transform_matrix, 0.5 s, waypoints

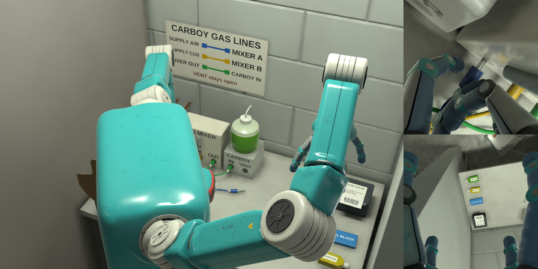R 362 -211 708, 0 0 -100, 0 100 0, 126, tips 0 -73 123, 72 0 123, 0 72 123, -72 0 123. L 154 614 40, 27 35 -90, 55 71 44, 0, tips 0 -23 79, 19 0 123, 0 6 96, -19 0 123. Base. Camera -12 -948 1426, 12 77 -63, 99 -16 -2
right matrix: -1.000 -0.001 -0.002 0.362 -0.001 1.000 0.001 -0.211 0.002 0.001 -1.000 0.708; gripper: 0.126; thumb: 0.000 -0.073 0.123; index: 0.072 0.000 0.123; middle: 0.000 0.072 0.123; ring: -0.072 0.000 0.123
left matrix: -0.787 0.555 0.269 0.154 0.617 0.707 0.345 0.614 0.001 0.438 -0.899 0.040; gripper: 0.000; thumb: 0.000 -0.023 0.079; index: 0.019 0.000 0.123; middle: 0.000 0.006 0.096; ring: -0.019 0.000 0.123
base: 0.000 0.000 0.000

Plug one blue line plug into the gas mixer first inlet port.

right matrix: -1.000 -0.001 -0.002 0.363 -0.001 1.000 0.000 -0.211 0.002 0.000 -1.000 0.708
left matrix: -0.830 0.481 0.283 0.144 0.558 0.720 0.413 0.598 -0.004 0.501 -0.866 0.042; thumb: 0.000 -0.023 0.085; index: 0.019 0.000 0.122; middle: 0.000 0.014 0.084
